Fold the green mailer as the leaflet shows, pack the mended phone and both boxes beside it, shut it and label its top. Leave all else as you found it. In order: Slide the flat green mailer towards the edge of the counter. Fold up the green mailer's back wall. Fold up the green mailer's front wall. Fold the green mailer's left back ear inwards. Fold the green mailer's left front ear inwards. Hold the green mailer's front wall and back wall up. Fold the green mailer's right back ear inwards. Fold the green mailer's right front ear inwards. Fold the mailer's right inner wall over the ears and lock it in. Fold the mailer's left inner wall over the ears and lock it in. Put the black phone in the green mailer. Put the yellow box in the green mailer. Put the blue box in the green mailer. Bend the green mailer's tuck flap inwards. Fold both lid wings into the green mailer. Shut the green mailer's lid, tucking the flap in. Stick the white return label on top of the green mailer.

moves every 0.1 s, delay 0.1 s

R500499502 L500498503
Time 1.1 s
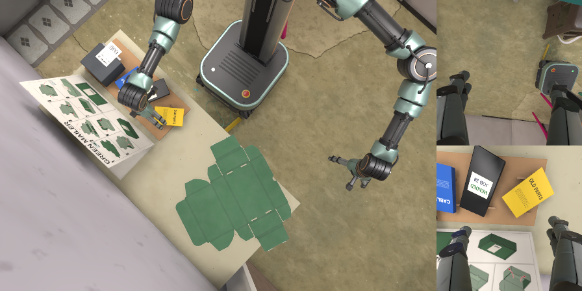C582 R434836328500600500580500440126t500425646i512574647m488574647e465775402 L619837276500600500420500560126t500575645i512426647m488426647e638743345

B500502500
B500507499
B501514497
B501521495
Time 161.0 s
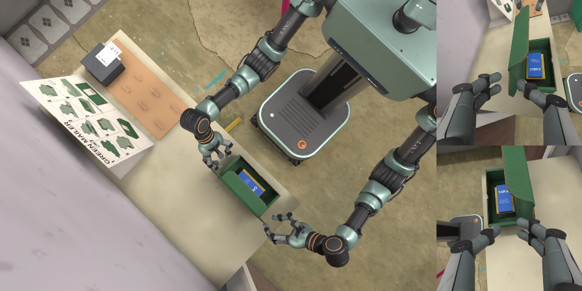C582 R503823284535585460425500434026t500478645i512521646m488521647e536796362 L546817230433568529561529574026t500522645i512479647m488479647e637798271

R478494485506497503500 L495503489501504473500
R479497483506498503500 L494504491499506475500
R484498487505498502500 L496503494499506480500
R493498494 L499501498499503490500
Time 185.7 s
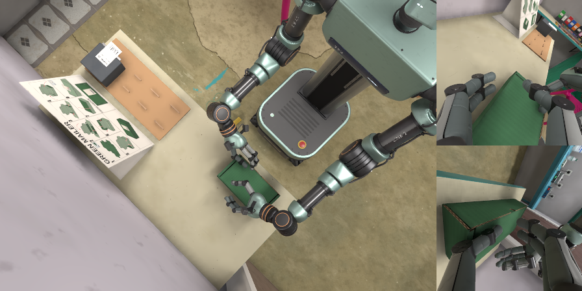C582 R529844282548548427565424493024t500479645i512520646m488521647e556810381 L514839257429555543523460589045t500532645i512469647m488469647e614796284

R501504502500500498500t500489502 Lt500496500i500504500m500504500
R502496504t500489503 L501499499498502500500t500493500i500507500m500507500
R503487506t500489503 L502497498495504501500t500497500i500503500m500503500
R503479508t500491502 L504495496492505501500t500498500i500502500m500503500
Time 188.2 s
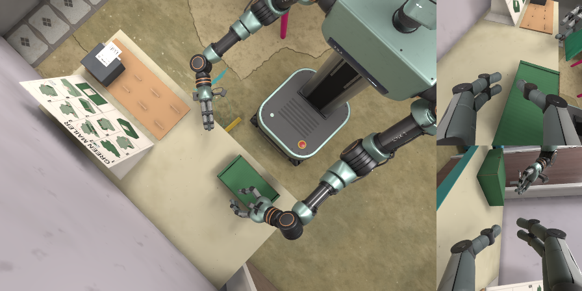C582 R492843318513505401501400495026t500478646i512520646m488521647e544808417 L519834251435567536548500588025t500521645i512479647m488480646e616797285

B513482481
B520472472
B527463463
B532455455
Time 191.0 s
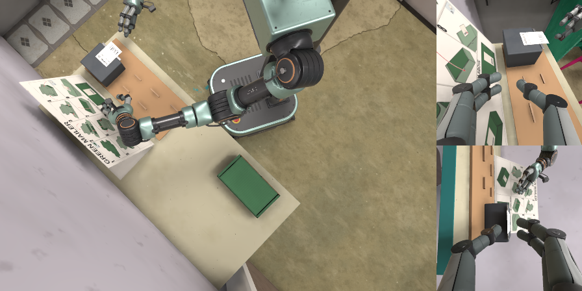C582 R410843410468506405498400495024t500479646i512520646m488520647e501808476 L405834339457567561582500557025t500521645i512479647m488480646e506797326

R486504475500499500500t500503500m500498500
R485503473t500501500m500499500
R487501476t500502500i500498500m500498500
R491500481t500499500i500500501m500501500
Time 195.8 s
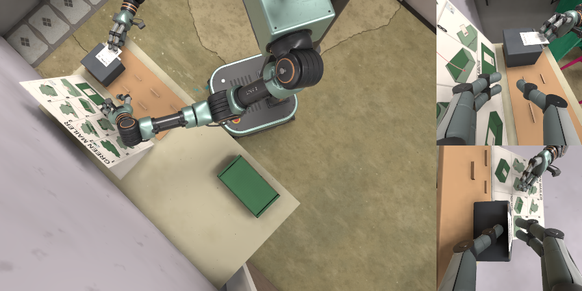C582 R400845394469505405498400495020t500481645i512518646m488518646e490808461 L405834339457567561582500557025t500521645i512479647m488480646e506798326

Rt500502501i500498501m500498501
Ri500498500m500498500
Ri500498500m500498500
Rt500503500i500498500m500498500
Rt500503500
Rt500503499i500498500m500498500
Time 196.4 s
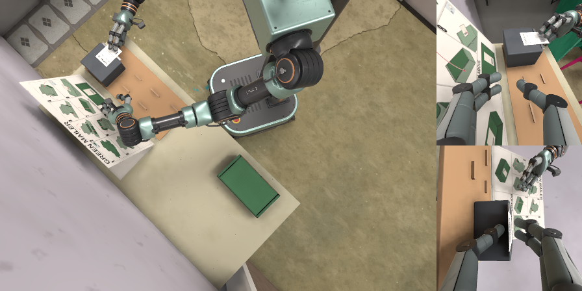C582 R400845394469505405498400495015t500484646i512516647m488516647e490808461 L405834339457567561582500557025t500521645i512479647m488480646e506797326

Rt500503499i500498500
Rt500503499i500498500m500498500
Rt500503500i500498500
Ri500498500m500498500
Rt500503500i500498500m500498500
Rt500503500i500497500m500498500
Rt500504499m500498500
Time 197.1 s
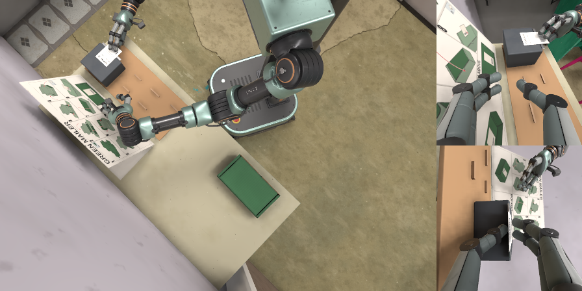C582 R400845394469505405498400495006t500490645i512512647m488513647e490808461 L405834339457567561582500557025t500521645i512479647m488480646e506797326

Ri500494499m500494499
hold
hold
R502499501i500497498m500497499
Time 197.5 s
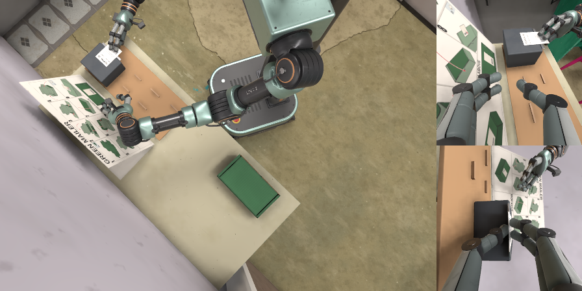C582 R400845394469505405498400495000t500492645i512508646m488508646e490808461 L405834339457567561582500557025t500521645i512479647m488480646e506797326

Ri500496497m500495498
Rt500502499i500495497m500494497
Ri500494497m500493497
Rt500503498i500494497m500492496
Rt500504498i500493497
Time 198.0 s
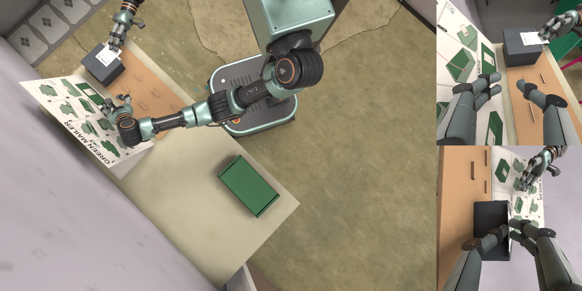C582 R400845394469505405498400495000t500492645i512507645m488506645e490808461 L405834339457567561582500557025t500521645i512479647m488480646e506797326

hold
R502498502
R502496502
R502493502
R502491502
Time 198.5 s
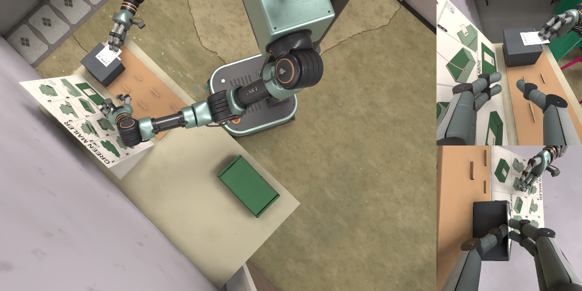C582 R400845394469506405498400495000t500491645i512506645m488505645e490809462 L404834339457567561582500557025t500521645i512479647m488480646e506798326

R503489504t500503500i500501501m500502501
R504487505t500504500i500502502m500504502
R504486506t500506499i500503502m500505503
R505486507t500506498m500504502
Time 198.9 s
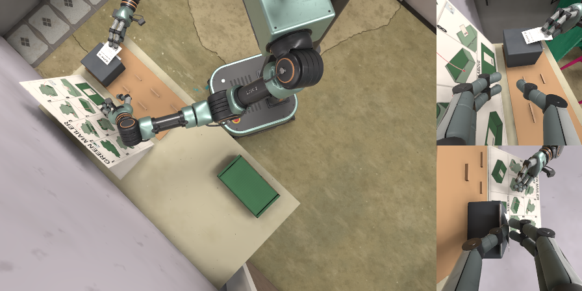C582 R401840396469506405498400495000t500493645i512508647m488508646e493809465 L405834339457567561582500557025t500521645i512479647m488480646e506798326

R507486513t500504497i500500499m500501501
R510486519t500502497i500497498m500497499
R512487522
R512488519499499501500
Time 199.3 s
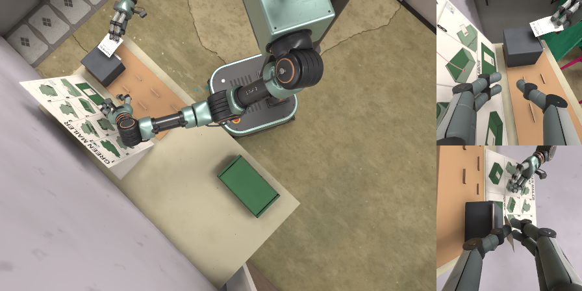C582 R404834403469506405498400495000t500494644i512508646m488509647e498808473 L405834339457567561582500557025t500521645i512479647m488480646e506797326

R507493511
R503497503
R501499499500500500500
hold
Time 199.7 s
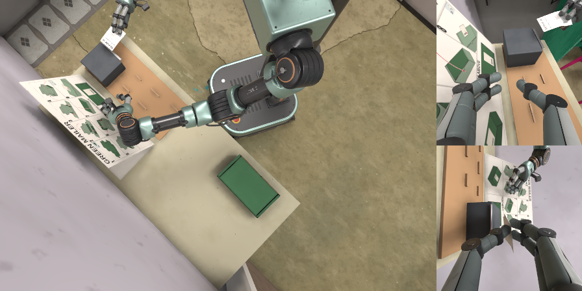C582 R406833406470505405499400495000t500494643i512508646m488508647e499807476 L405834339457567561582500557025t500521645i512479647m488480646e506797326

hold
B498503499
B494508499
B489514498
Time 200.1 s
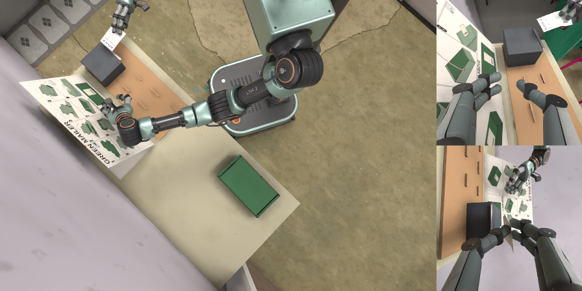C582 R406833406469505405498400495000t500494643i512508646m488508647e499807476 L405834339457567561582500557025t500521645i512479647m488480646e506797326

B485519497
B481525496
B476531495
B473536495
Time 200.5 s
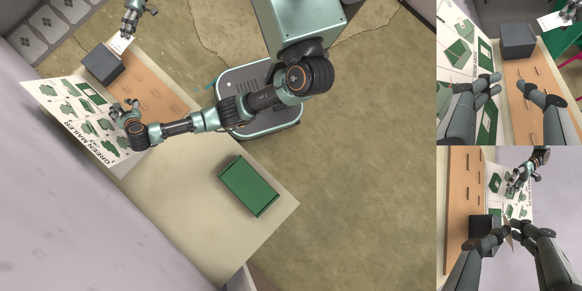C582 R416833401469505405498400495000t500494643i512508646m488508647e508807471 L414834334458567561582500557025t500521645i512479647m488480646e514798321

B469541494
B467544493
B464548492
B461552492
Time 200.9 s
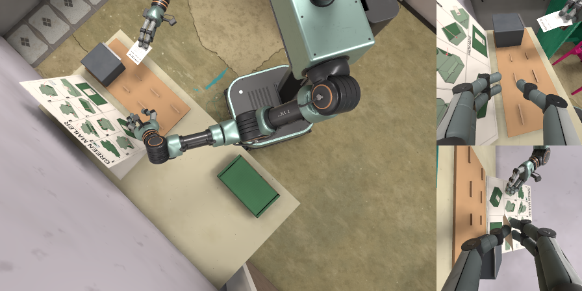C582 R434833391467505406498400495000t500494643i512508646m488508647e526807460 L430834324459567562583500555025t500521645i512479647m488480646e529798310

B459554492
B457557492
B456559491
B455560491
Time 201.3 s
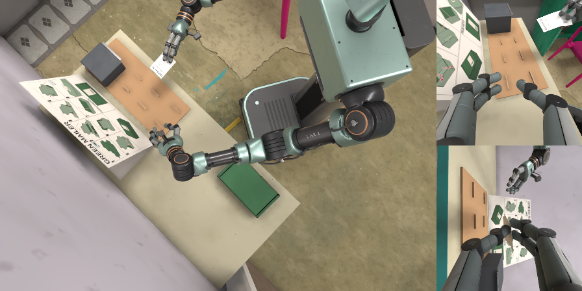C582 R457833377465505407498400495000t500494643i512508646m488508647e551807445 L452834311461567563585500553025t500521645i512479647m488480646e550798294

B455559491
B455560491
B455560490
B456559491
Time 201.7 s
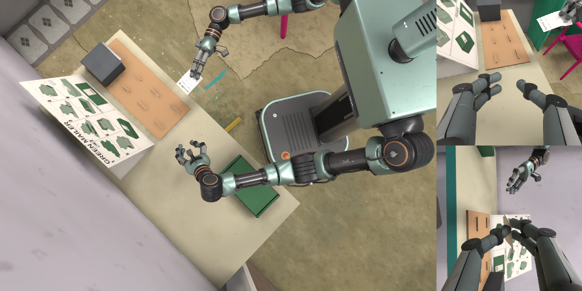C582 R482833362462505408498400495000t500494643i512508646m488508647e577807427 L476834295462567564586500551025t500521645i512479647m488480646e573797276

B458556491
B460554492
B461551492
B463548493
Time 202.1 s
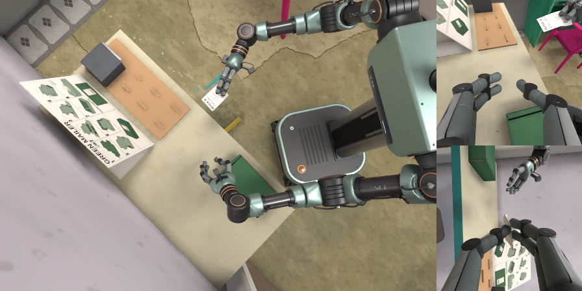C582 R506833346460505409498400495000t500494643i512508646m488508647e603807409 L497834280464567565587500549025t500521645i512479647m488480646e594797258

B467544493
B470540494
B473536494
B477530495
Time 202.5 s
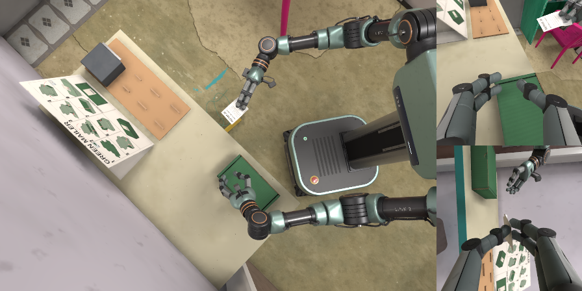C582 R524833334458505409498400495000t500494643i512508646m488508647e622807394 L514834268465567566588500547025t500521645i512479647m488480646e611797244

B482524496
B485519497
B489514498
B494508499
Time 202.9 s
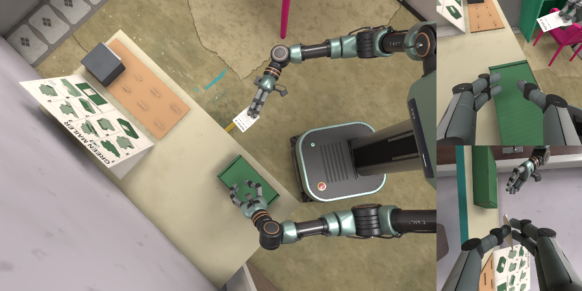C582 R533833327457505410498400495000t500494643i512508646m488508647e635807384 L523834261466567566589500546025t500521645i512479647m488480646e622797234

hold
hold
hold
R501499501
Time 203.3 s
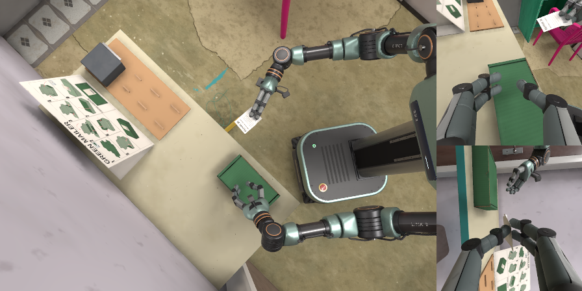C582 R534833327457505410498400495000t500494643i512508646m488508647e636807384 L523834261466567566589500546025t500521645i512479647m488480646e622797234

hold
hold
hold
hold
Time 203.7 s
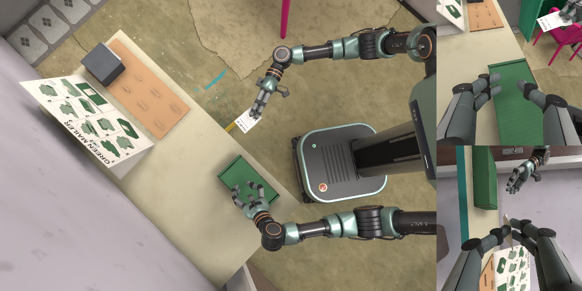C582 R534833327457505410498400495000t500494643i512508646m488508647e636807384 L524834261466567566589500546025t500521645i512479647m488480646e622797234

hold
hold
R500499484501500498500 L500500498
R498500466502499496500 L499501497500499500500
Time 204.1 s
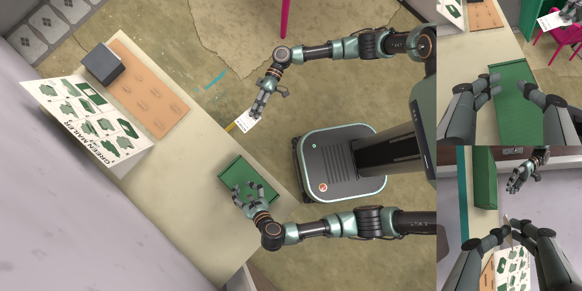C582 R534833325457506410497400495000t500494643i512508646m488508647e636808383 L523834261466567566589500546025t500521645i512479647m488480646e622797234

R496500448503499495500 L497502495500498500500
R495501439504499493500 L495502494500498500500
R494502433504499492500 L495503494500498500500
R494502431504499492500 L495504494500497500500
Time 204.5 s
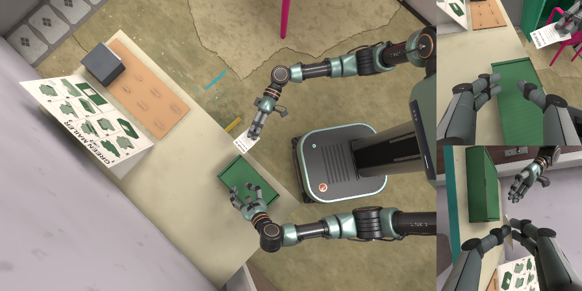C582 R532834301459514410488401490000t500494643i512508646m488508647e633812365 L521835259465567565588500548025t500521645i512479647m488480646e621796233

R495503432504499492500 L495504494500497500500
R495503436505499493500 L494503494500497501500
R496504447504499494500 L494504494500497501500
R497504458503499495500 L494505495500497500500
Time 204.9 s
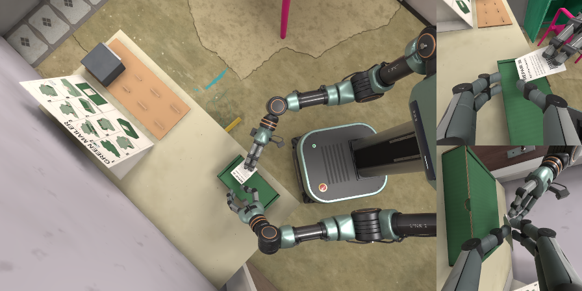C582 R529836274462523410478404485000t500494643i512508646m488508647e628810343 L518838256461567564586500552025t500521645i512479647m488480646e620795232

R499508478 L495505496500498500500
R500511493 L496505496500498500500
R501514501 L497506497499498500500
R501511502 L498507498
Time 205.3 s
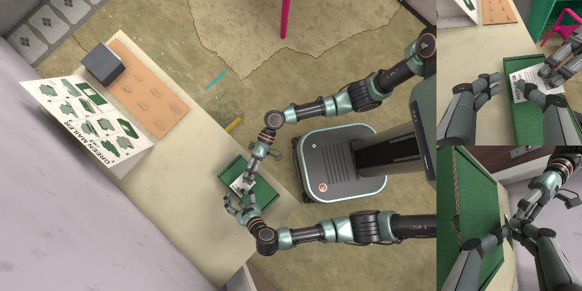C582 R529840268463525410475404484000t500494643i512508646m488508647e626809339 L516840254460567563584500554025t500521645i512479647m488480646e618794231

R501506501 L500510501
R501505501t500498502m500497498 L502513502
Rt500496503i500496499m500495497 L502513502
R501504501t500494504i500494499 L501511500
